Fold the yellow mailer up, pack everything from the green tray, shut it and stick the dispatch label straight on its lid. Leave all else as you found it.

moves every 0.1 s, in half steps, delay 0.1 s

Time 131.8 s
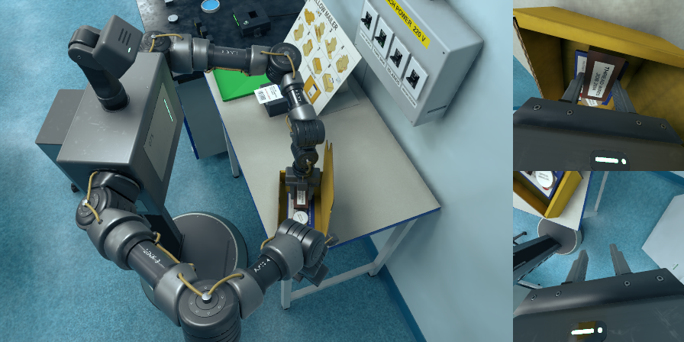C559 R516760329502599513578507438041e470669283 L521802406498598479600500494050e508713475

hold
R501498504500498500504 L500498500501500499514
R504496507
R507496510499496501500
R507494510497494500500 L499496501
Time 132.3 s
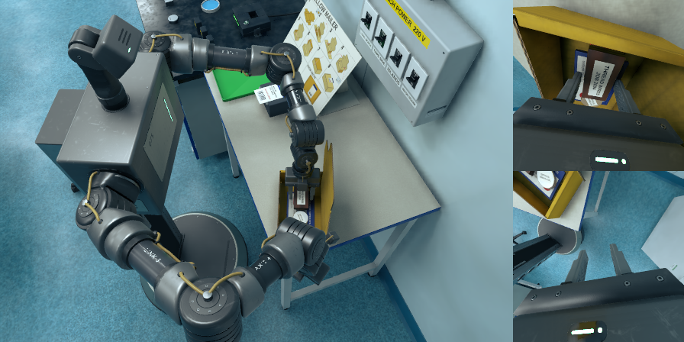C559 R517760330501599513579507439045e471669285 L521802406499598480600500494064e508713475

R508494514497494500500 L501468501
R508492517499494499500 L501436501500502500500
R509492519499492499500 L499412501500508500500
R509492519499492499500 L495406507501516499500
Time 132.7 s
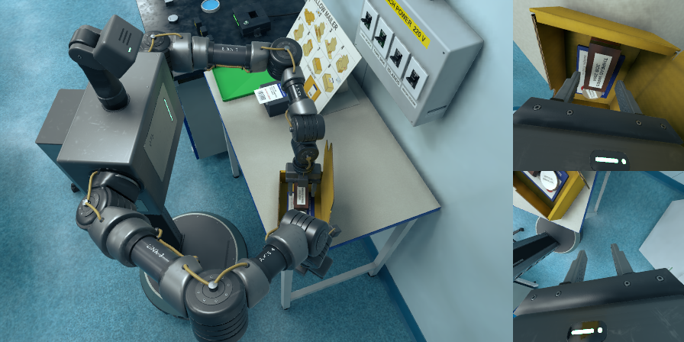C559 R519759333501599512582506442045e473668287 L522793406499598480600500493064e508709476

R512490522497490500500 L496416517504536496500e505430509
R515490525497490500500 L495438527506558495500e502430509
R516488526497490500500 L493452534507572493500e498430504
R516488526497490500500 L494456535509578492500e496422501
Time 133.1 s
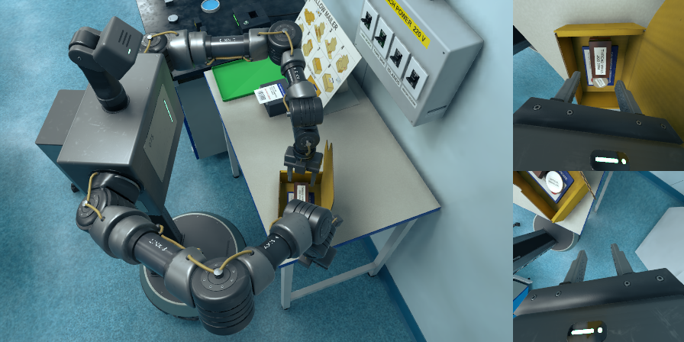C559 R522756338501599510586504449045e477666294 L520776411496599484590497457064e509692479

R513492526497490500500 L494458538510582491500e493428498
R515492525497490500500 L493456536510582491500e492438500
R516490526497490500500 L493456536510582491500e490440504
R516492526497488500500 L496458537509582492500
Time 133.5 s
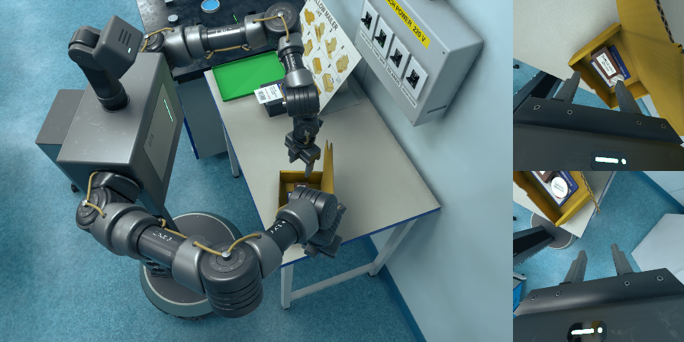C559 R525755343500600508589504454045e480664298 L519769417496600492558496418064e508681479

R517492528497488500500 L503460536509582492500
R517492528497490500500 L507464531507580493500
R514494527497490500500 L516470526504582496500
R516496526497490500500 L523476522503584497500
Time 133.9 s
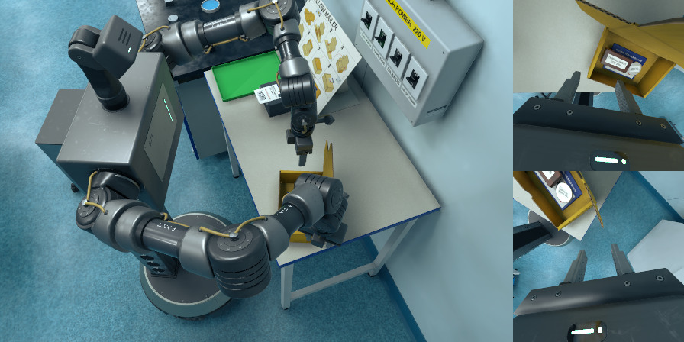C559 R528753348499600506592503461045e483663306 L520761424499600499504499400064e505671480

R516496526496490501500 L532480517501584499500e489466500
R516496526496490501500 L536484513500582500500e492476497
R515496525497492500500 L541486512500582500500e496488498
R515498525497492500500 L541486512499584501500e496488496
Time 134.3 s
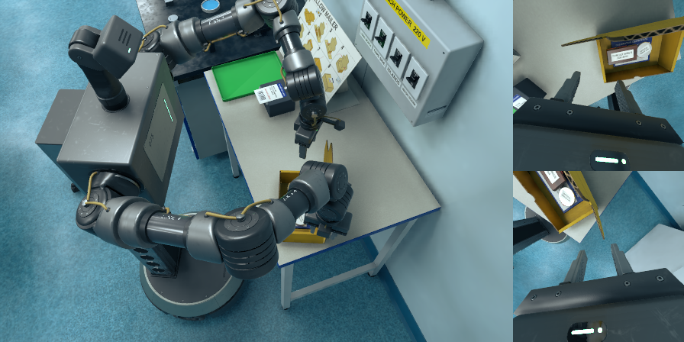C559 R531752354498600503595503468045e486662314 L527757427499600500447499415064e503665480

R513500520497492500500 L539486513499582501500
R512500519497492500500 L539486513500582500500
R509498516497494500500 L539486513500582500500
R508498514497494500500 L538486511500580500500
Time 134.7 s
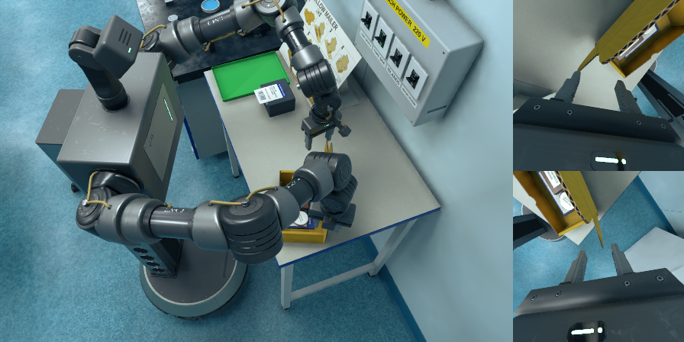C559 R534752358498600501596502474045e489662322 L536754430498600500406498465064e502661477

R505500512 L536488510499574501500
R505500509499498501500 L531490510500560500500
R503500506 L518494505500536500500
R501500501500498500500
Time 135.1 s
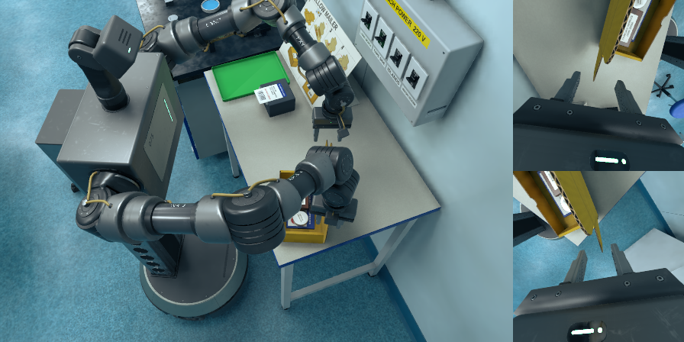C559 R536752360497600500597502476045e489662325 L542752432497600500400497505064e501659474

hold
hold
hold
hold
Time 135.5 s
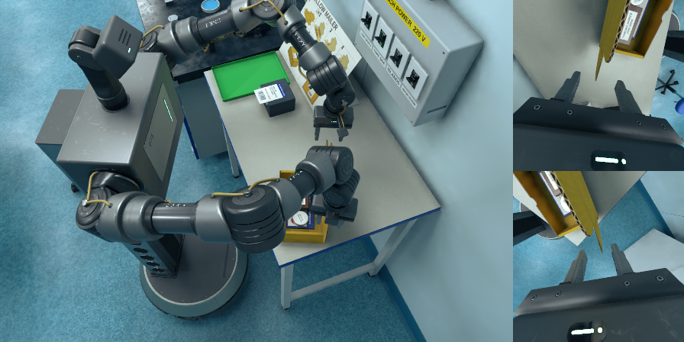C559 R536752360498600500597502476045e489662325 L542752432497600500400497507064e501659473

R500522500 L499524501500500500480
R497546500 L496548501
R497560500 L497562500500498500500
R500554500500498500500 L500556500
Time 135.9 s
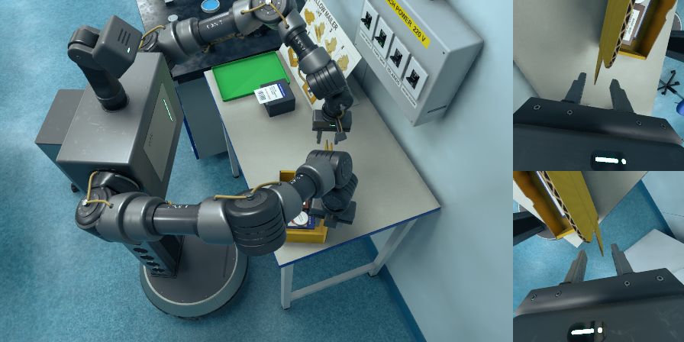C559 R535758360498600500597502476045e490665325 L542758432497600500400497507044e502661473

R500534500 L500534500
L497510500
hold
hold
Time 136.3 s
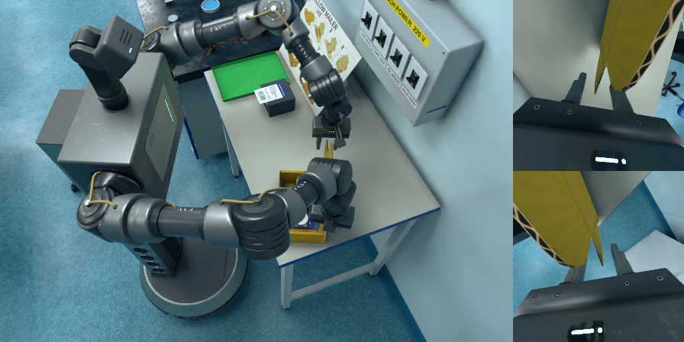C559 R535764360497600500597503477045e492670325 L542764432497600500400497506044e504666473

hold
hold
hold
R501500499 L501502501
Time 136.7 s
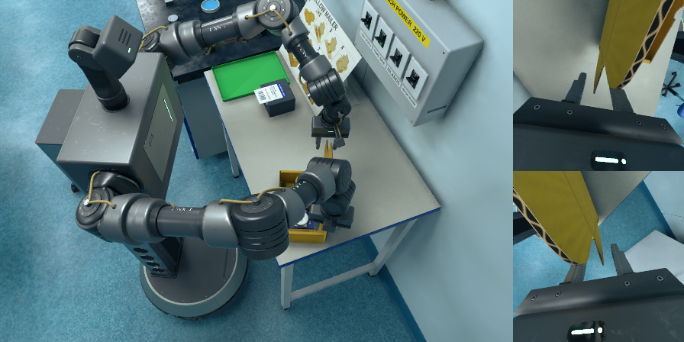C559 R535764360498600500597502477045e492670324 L542764432498600500400498506044e504666474

hold
hold
hold
R500500500500500500460 L500500500500500500460
R500500500500500500460 L500500500500500500460
